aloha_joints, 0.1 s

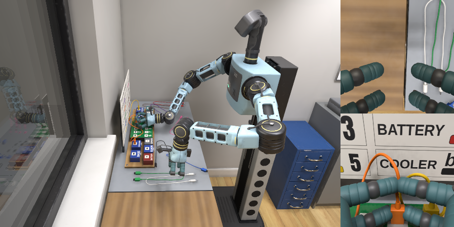R joints 54 28 -101 74 -43 -59 -145, 645 -145 77, 100 2 -8, 2 -100 3, 0, tips 19 -4 107, 19 6 107, -19 13 107, -19 -12 107. L joints 61 81 -72 111 -101 76 -60, 434 380 134, 12 0 -99, 0 -100 0, 27, tips 19 21 109, 19 -21 109, -19 -21 109, -19 21 109. Torso joints 738. Base. Camera 524 1174 854, -7 -87 -48, -100 6 4
[1.059, 1.416, -1.251, 1.934, -1.770, 1.318, -1.040, 0.24, 0.019, 0.021, 0.109, 0.019, -0.021, 0.109, -0.019, -0.021, 0.109, -0.019, 0.021, 0.109, 0.939, 0.496, -1.758, 1.289, -0.755, -1.035, -2.527, 0.00, 0.019, -0.004, 0.107, 0.019, 0.006, 0.107, -0.019, 0.013, 0.107, -0.019, -0.012, 0.107, 0.738, 0.000, 0.000, 0.000]

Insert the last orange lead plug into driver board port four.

[1.062, 1.408, -1.250, 1.926, -1.769, 1.325, -1.042, 0.24, 0.019, 0.021, 0.109, 0.019, -0.021, 0.109, -0.019, -0.021, 0.109, -0.019, 0.022, 0.110, 0.932, 0.483, -1.762, 1.262, -0.768, -1.029, -2.505, 0.00, 0.019, 0.006, 0.099, 0.019, -0.009, 0.093, -0.019, -0.004, 0.094, -0.019, 0.005, 0.092, 0.737, 0.000, 0.000, 0.000]
